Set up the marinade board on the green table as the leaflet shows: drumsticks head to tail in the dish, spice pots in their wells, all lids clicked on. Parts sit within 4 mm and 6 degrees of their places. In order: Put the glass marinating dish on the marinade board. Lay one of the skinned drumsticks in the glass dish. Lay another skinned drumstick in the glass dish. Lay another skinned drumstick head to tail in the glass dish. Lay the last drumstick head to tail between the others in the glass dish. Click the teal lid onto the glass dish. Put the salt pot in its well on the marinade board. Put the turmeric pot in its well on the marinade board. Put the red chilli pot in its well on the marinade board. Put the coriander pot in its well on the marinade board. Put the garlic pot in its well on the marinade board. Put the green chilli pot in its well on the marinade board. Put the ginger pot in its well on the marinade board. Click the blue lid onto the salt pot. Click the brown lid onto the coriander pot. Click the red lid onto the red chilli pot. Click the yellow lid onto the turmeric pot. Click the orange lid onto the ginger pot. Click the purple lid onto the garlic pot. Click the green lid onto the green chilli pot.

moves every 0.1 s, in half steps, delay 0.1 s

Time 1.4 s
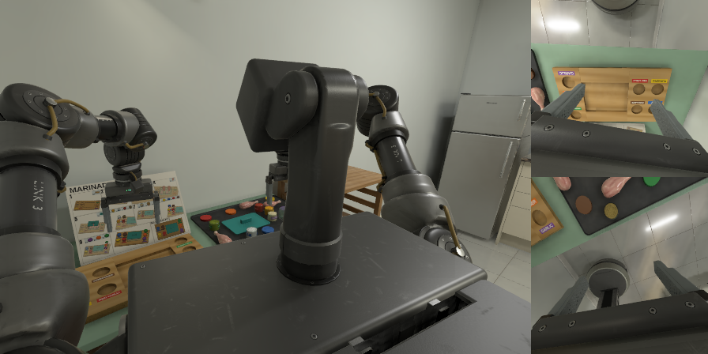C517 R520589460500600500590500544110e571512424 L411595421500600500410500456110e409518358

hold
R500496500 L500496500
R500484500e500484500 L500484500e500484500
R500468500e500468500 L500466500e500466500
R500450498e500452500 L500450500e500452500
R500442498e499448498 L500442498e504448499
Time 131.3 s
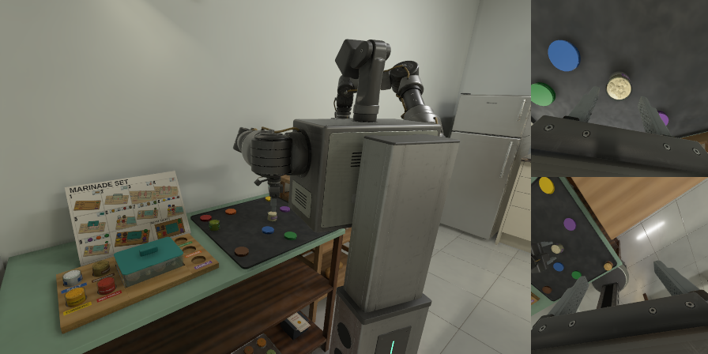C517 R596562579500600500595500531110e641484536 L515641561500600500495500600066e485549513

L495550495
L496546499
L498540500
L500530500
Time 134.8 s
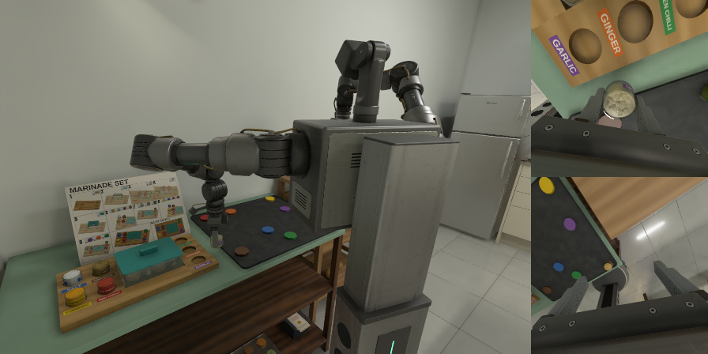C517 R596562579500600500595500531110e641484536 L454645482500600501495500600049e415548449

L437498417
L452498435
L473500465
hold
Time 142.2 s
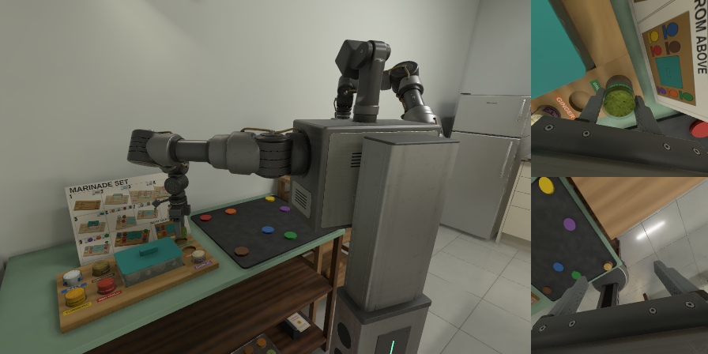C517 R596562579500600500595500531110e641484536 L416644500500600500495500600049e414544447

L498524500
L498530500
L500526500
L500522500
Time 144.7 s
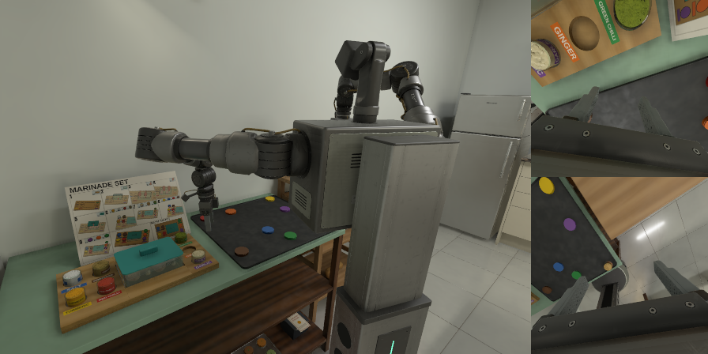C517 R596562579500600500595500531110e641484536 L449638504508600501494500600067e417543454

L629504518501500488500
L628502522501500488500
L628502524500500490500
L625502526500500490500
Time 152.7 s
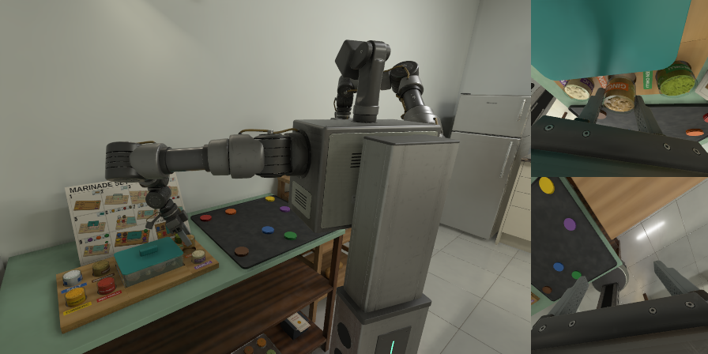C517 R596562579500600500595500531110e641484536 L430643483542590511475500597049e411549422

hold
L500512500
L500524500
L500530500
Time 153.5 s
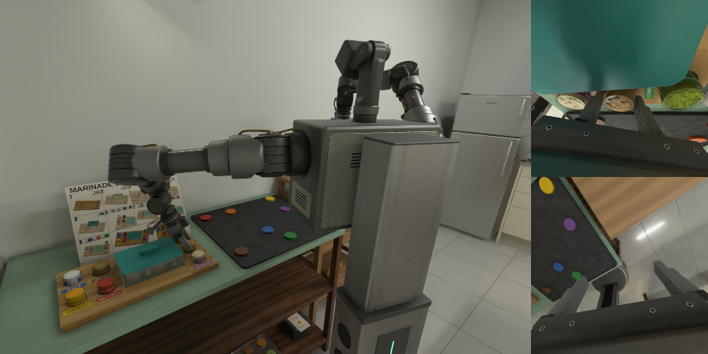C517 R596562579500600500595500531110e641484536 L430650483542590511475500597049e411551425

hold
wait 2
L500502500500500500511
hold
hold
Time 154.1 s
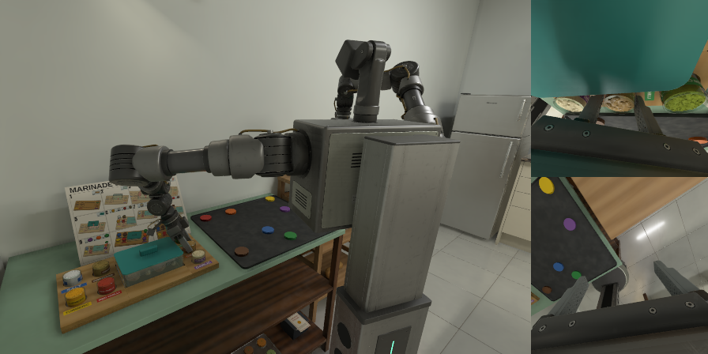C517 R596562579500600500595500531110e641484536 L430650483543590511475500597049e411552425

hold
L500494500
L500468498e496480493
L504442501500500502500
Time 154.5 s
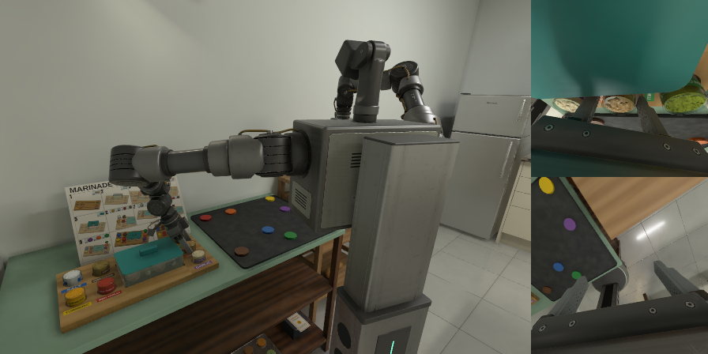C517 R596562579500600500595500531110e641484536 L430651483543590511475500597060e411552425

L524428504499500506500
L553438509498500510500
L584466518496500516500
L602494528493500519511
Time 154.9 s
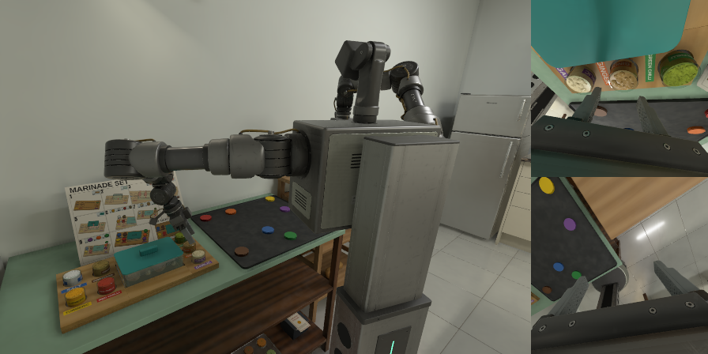C517 R596562579500600500595500531110e641484536 L435639484539591510475500597060e411547422

L609512542492500523500
L607516552492500523500
L605514562494500523500e531510645
L602514565494500523500
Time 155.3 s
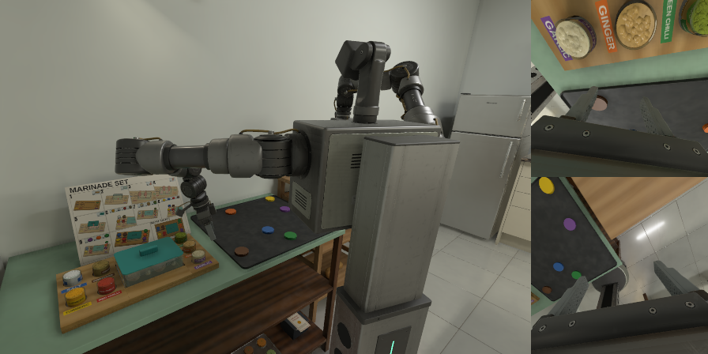C517 R596562579500600500595500531110e641484536 L454640491526596506475500597071e412548436

L599514567494500525500
L599514569494500525500
L598512573494502525500
L596512572494502523500e619494658
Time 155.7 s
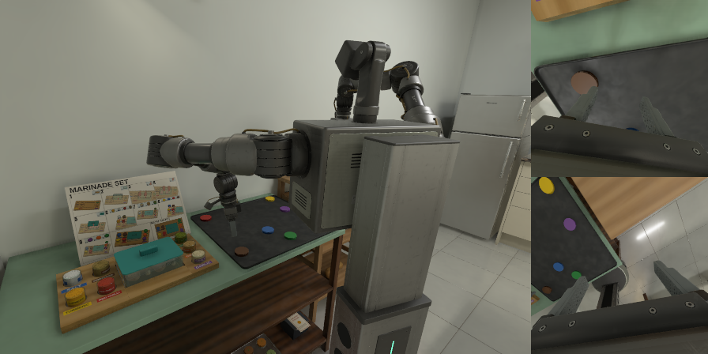C517 R596562579500600500595500531110e641484536 L473642504510599502475500597071e423550467

L596512572494500525500e637476652
L594512572494500525500e654466639
L596512572494500525500e666476622
L592512571494500523500e666478597
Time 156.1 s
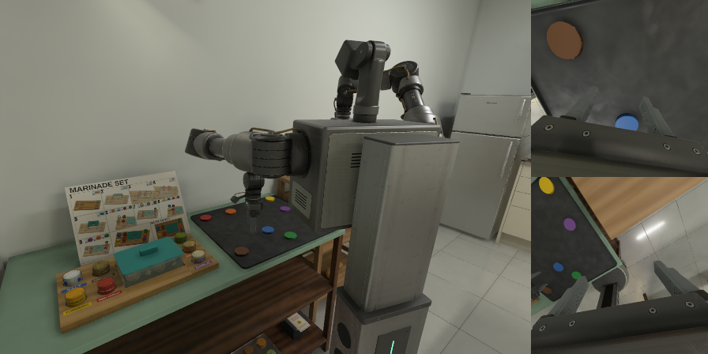C517 R596562579500600500595500531110e641484536 L491645518494600498475501597071e448548496

L578510560495500519500e646486570
L557506546498500516500
L531502526
hold
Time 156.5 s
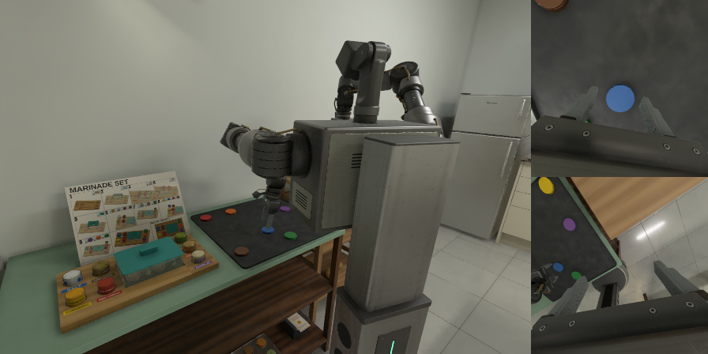C517 R596562580500600500595500531110e641484536 L506647530480598494475500597071e476545511

L500500500
hold
hold
L500514500
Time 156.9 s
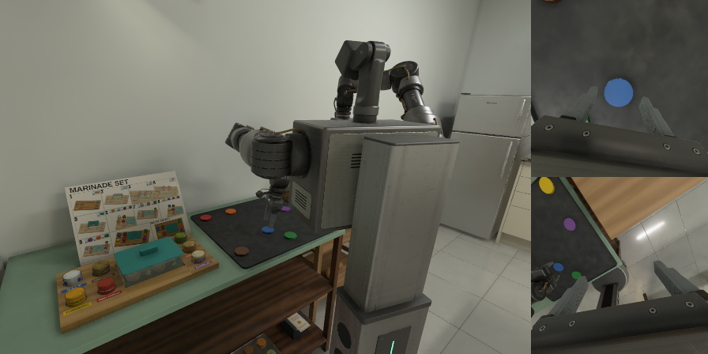C517 R596562579500600500595500531110e641484536 L508647531479598495475500597071e479545512

L498530500
L497538497
L496534499
L498528500500502500500
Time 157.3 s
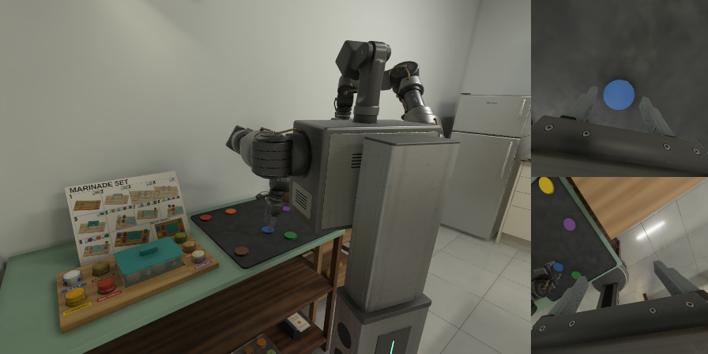C517 R596562579500600500595500531110e641484536 L508652531479598495475500597071e479549512

L500524500
hold
L502506500
hold
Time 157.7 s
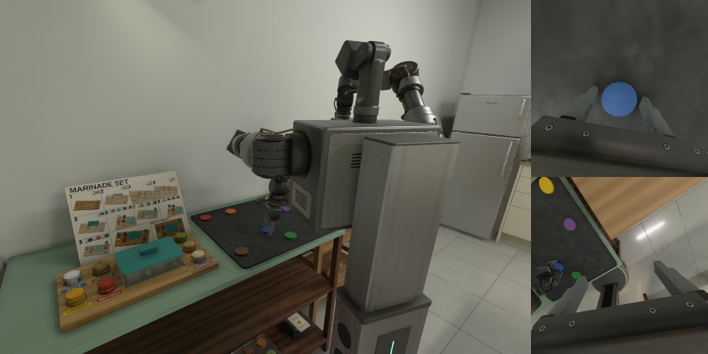C517 R596562579500600500595500531110e641484536 L507656531479598495476500597071e480552512

L500500500500500500473
hold
hold
hold
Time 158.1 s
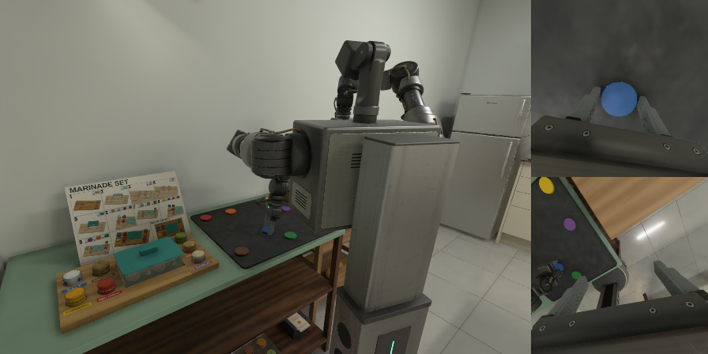C517 R596562579500600500595500531110e641484536 L508656531479598495476500597057e480552512

hold
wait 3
L493476494
L482450488
L453434472e444442487
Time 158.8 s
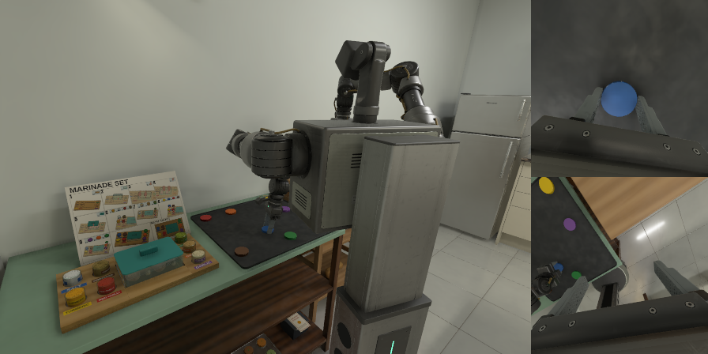C517 R596562579500600500595500531110e641484536 L507654531479598495476500597056e479552511

L426438456
L407452443
L397466439
L392478435
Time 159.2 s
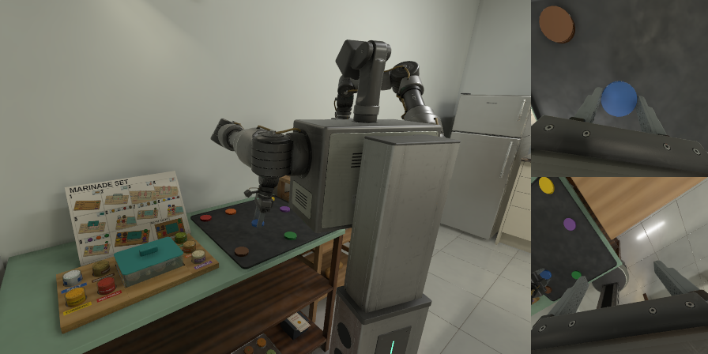C517 R596562579500600500595500531110e641484536 L493643522479598495476499597056e465541507

L392482435
L396484436e408474431
L396484436
L396484436
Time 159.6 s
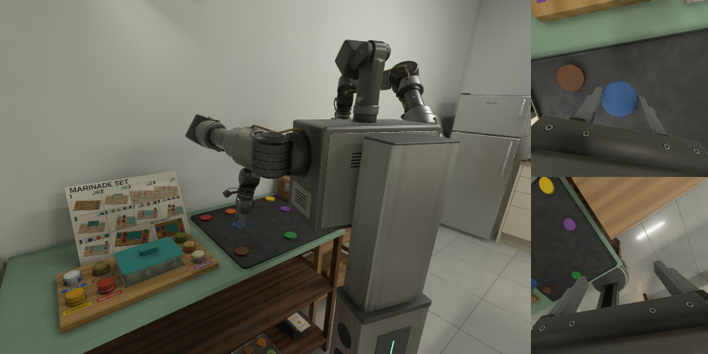C517 R596562579500600500595500531110e641484536 L473639510479598495476500597056e445537494

L392486435
L392486435
L392486435
L394484436e434486388
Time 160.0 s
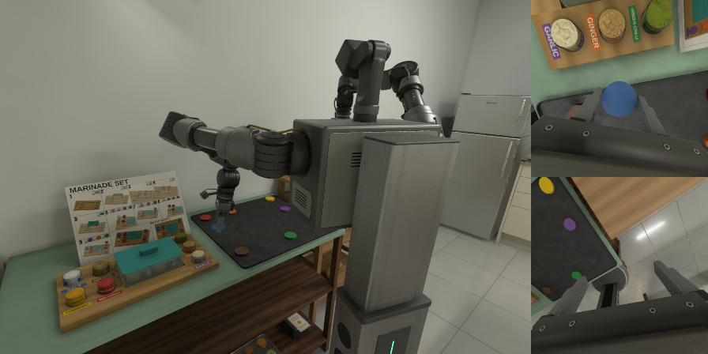C517 R596562579500600500595500531110e641484536 L452637498479598495476500597056e429534476

L396484436e443484386
L394484436
L394484436
L394486436
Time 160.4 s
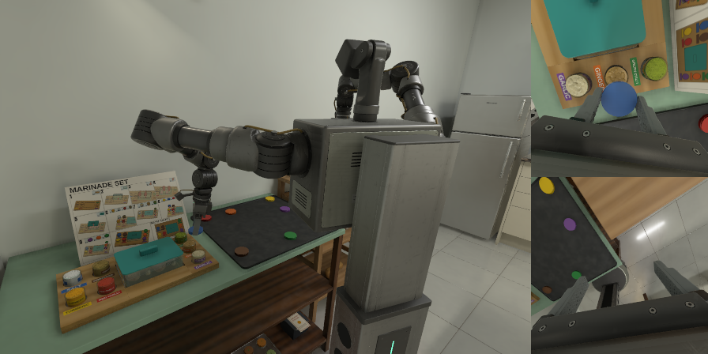C517 R596562579500600500595500531110e641484536 L432634485479598495476500597056e417531453

L394486438
L394486438
L394486436e490526389
L394484436
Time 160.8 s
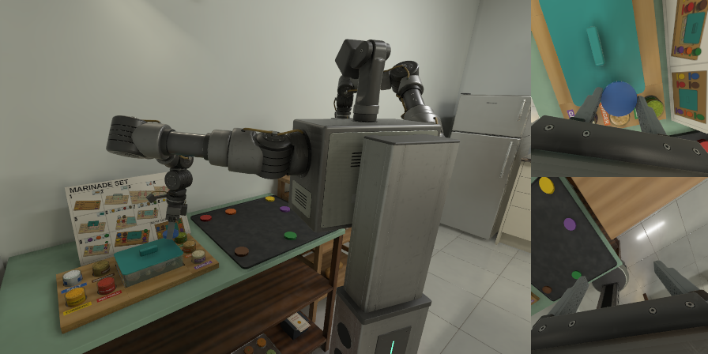C517 R596562579500600500595500531110e641484536 L412631473480598495476500597056e411533430

L394484436
L394484436
L395486438
L394486436
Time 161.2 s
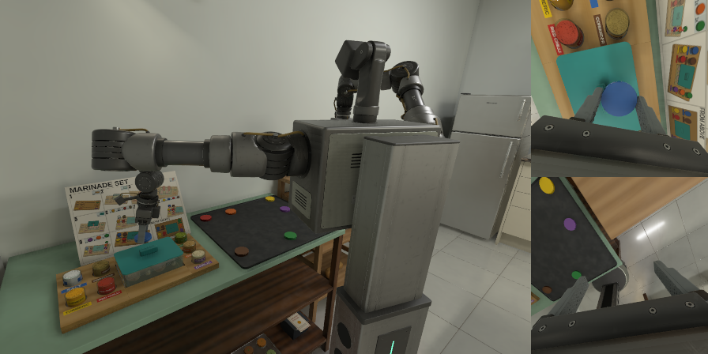C517 R596562579500600500595500531110e641484536 L392628461480598495476500597056e411538411

L394484438
L392484437
L394488438
L394498438
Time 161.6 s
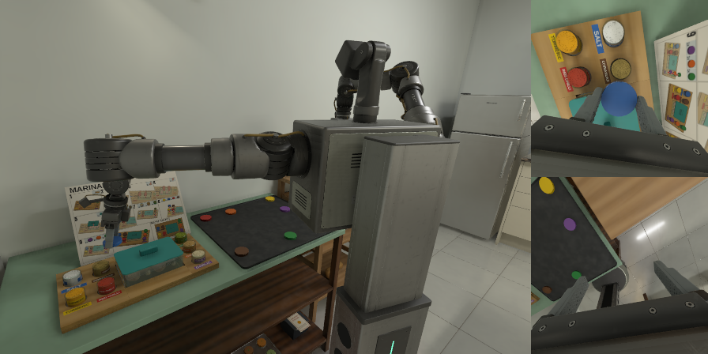C517 R596562579500600500595500531110e641484536 L372626448480598495476500597056e413541402

L395510440
L404536446
L418560456
L447572471
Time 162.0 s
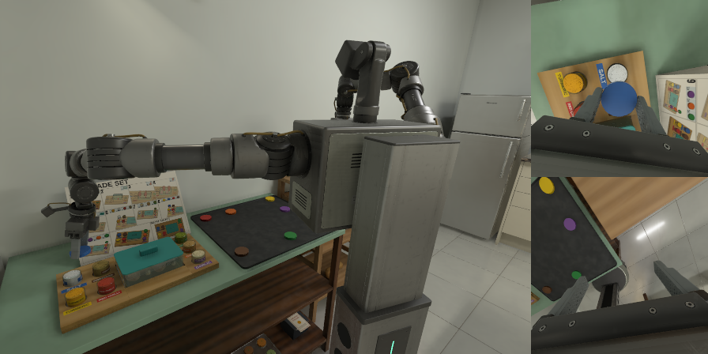C517 R596562579500600500595500531110e641484536 L353630436480598495475500597056e412542404

L474564490
L494540499
L500516502
hold
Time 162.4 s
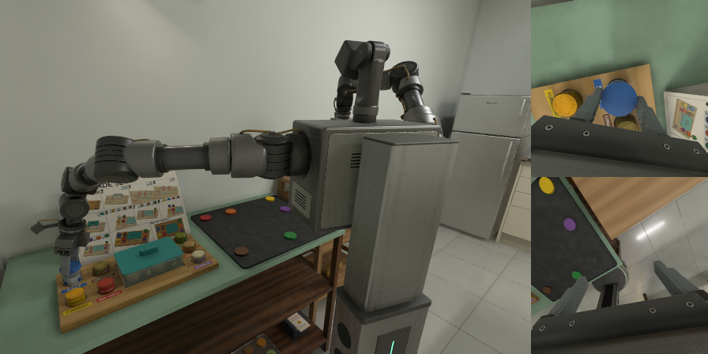C517 R596562579500600500595500531110e641484536 L348640434479598494476500597056e411544412

L501500502
hold
hold
L500512502
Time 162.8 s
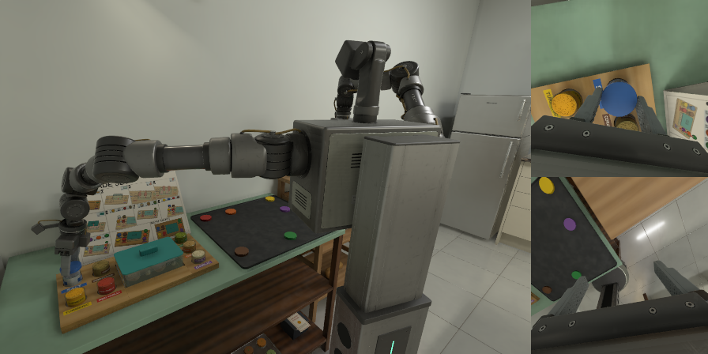C517 R596562579500600500595500531110e641484536 L348640434479598495476500597056e411544412

L498522500500498500500
L498524500500494500500
L498518500500488500500
L500512500500480500500
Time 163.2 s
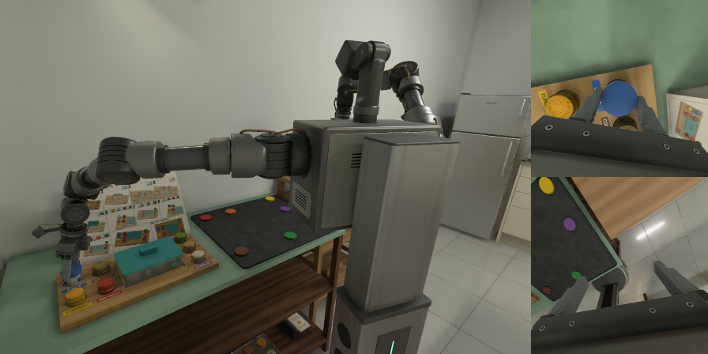C517 R596562579500600500595500531110e641484536 L348644434479598494474500597056e411546414

L500510500500476500500
L500510500500474500500
L500508500500478500500
L500504500500486500500
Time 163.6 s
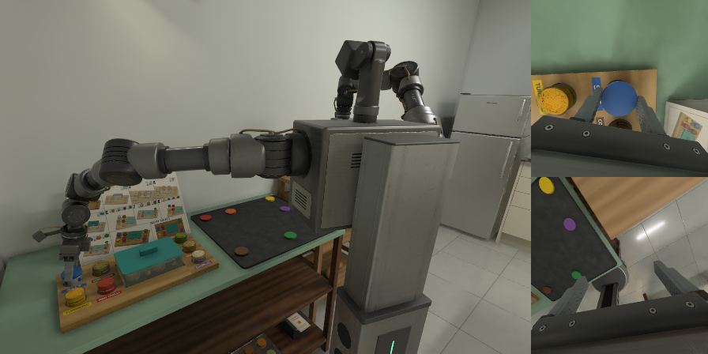C517 R596562579500600500595500531110e641484536 L348646434481598491459500591056e411548418

L500504500
hold
hold
L498510500
L498516500
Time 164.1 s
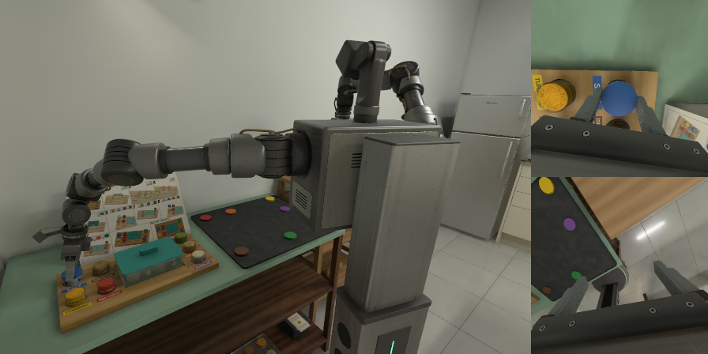C517 R596562579500600500595500531110e641484536 L348646434481598490455500589056e411548419

L498524500
L496530499
L496530499
L496526499
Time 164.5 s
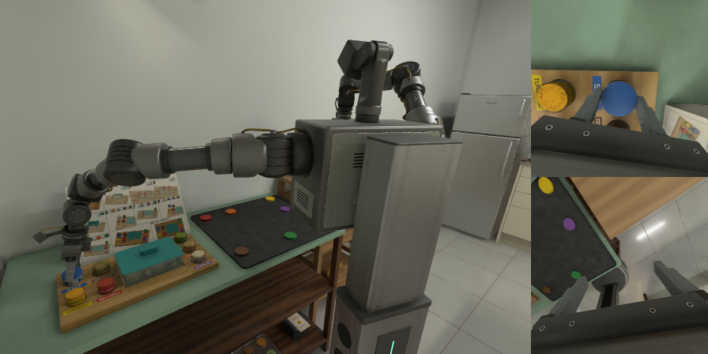C517 R597562579499600500595500531110e641484536 L348646434480597490455500589056e411549420

L498510500
L500494500
L500492502
L500494500500500500500
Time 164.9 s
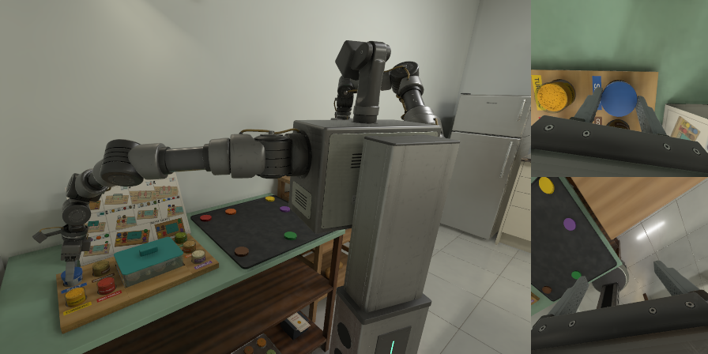C517 R595562579500600500595500531110e641484536 L347646434481598490455500589056e411548419

L502500500
L502506500
L500510500
hold
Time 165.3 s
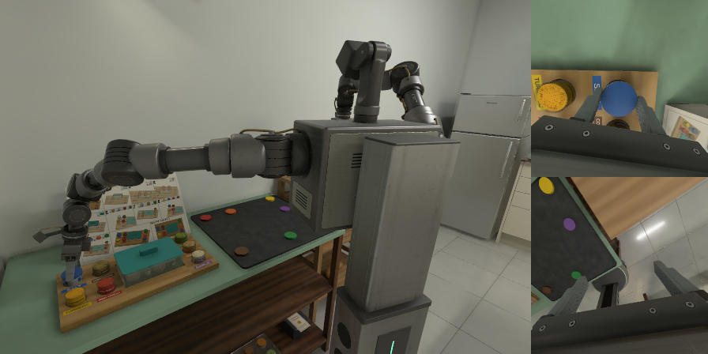C517 R596562579500600500595500531110e641484536 L348646434480598490455500589056e411549419

hold
L500506500500500500510
hold
hold
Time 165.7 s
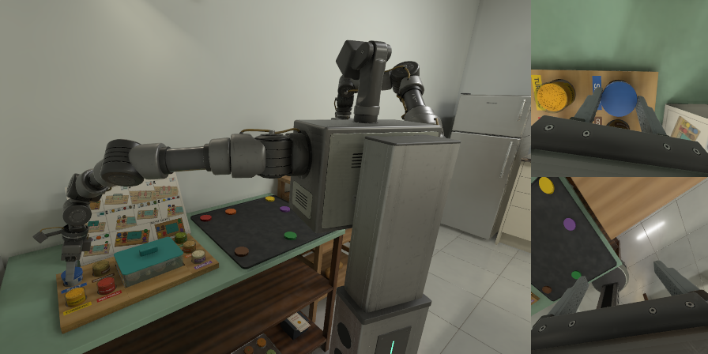C517 R596562579500600500595500531110e641484536 L348646434480597490455500589056e411548419

L498506500
L500496500
L500470500
L504442501
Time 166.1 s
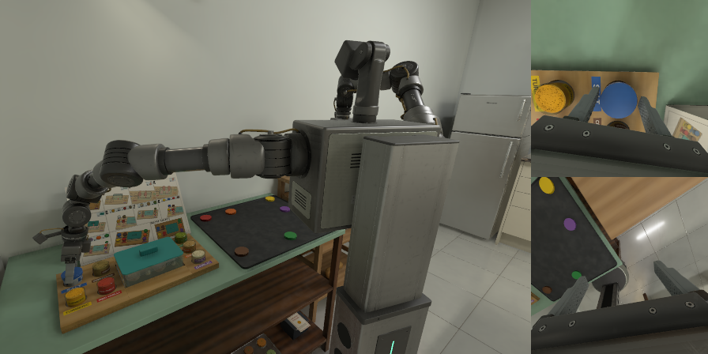C517 R596562579500600500595500531110e641484536 L347647434480598490455500589066e411549419

L521418507500500498500
L541414516501502496500
L572430527501504496500
L594456535501504496505
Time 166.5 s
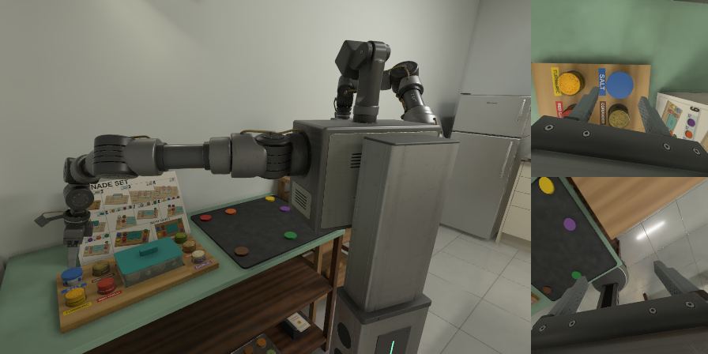C517 R596562579500600500595500531110e641484536 L351634435481598491455500589066e411543411

L610480540501506494500
L612496541501506494500
L613506543501506494500
L615510544501504494500
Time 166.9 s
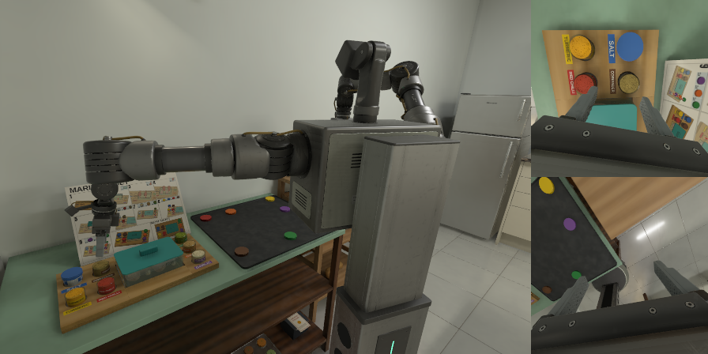C517 R596562579500600500595500531110e641484536 L372628444483598493459500591071e413542400

L615510544502504492500
L615510542502506492500
L615510542502506492500
L615512542502506492500
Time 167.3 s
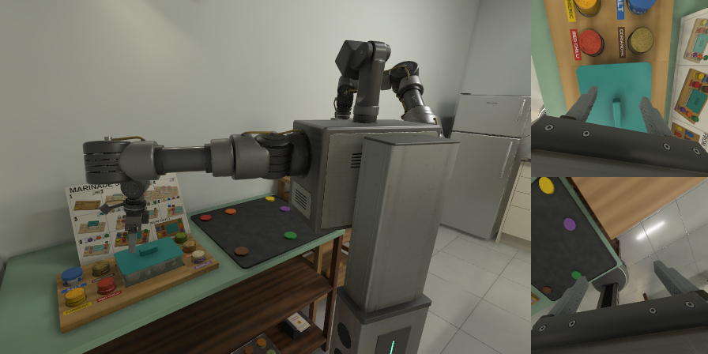C517 R596562579500600500595500531110e641484536 L393630452486599494462500592071e413543400

L617512544502504492500
L617510544502504492500
L617510544501506494500e491490564
Re502496500 L617510544501506494500e493488574
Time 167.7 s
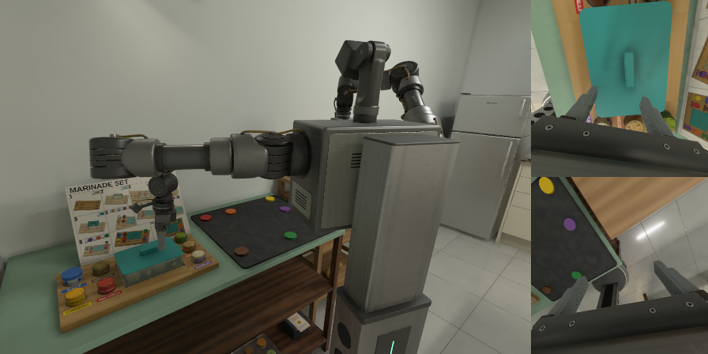C517 R596562579500600500595500531110e641484536 L415632460490599496465500594071e412542407

L615512542501506494500e494490585
Re500500498 L615510542502504492500e501494593
L615510542502506492500e506496602
L613510543502506492500
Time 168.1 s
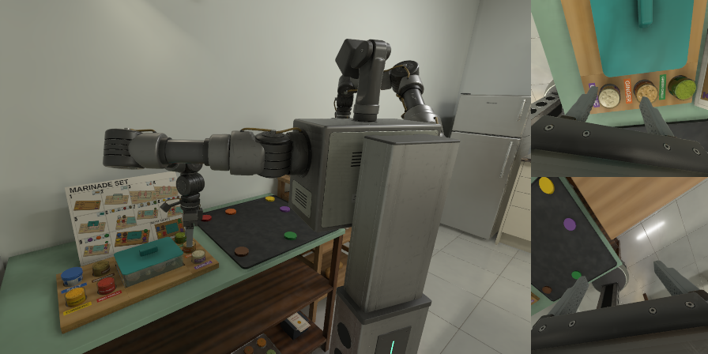C517 R596562579500600500595500531110e641484536 L437634469492600497468500595071e411540423

L613510541501506494500
L615510544501504494500
L615514542501504494500
L613520541502506492500e547516624
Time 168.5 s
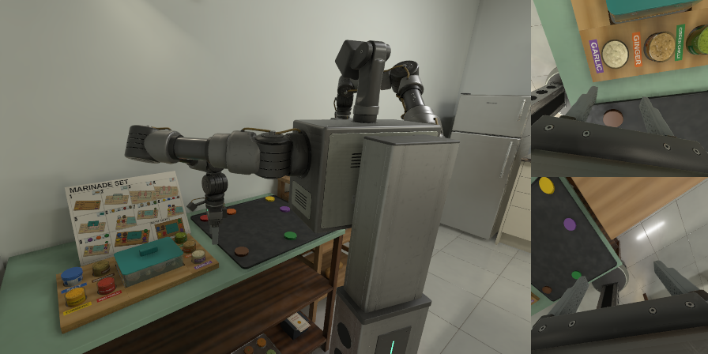C517 R596562579500600500595500531110e641484536 L458636477496600499471500596071e414541446

L608530540501506494500
L596542535501504494500
L570550527501504496500
L541550516
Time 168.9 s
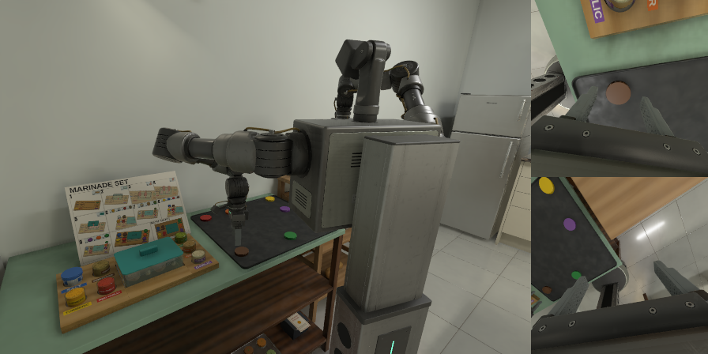C517 R596562579500600500595500531110e641484536 L478642485499600500474500597071e424546469

L517534506
hold
hold
hold
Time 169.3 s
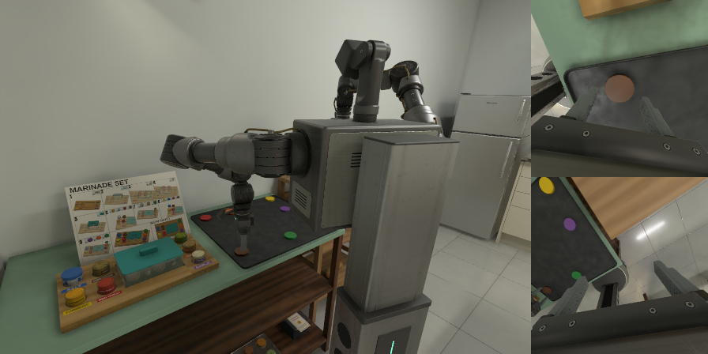C517 R596562579500600500595500531110e641484536 L481648486500600500475500597071e428552475

hold
L498514500
L499528498
L499536498
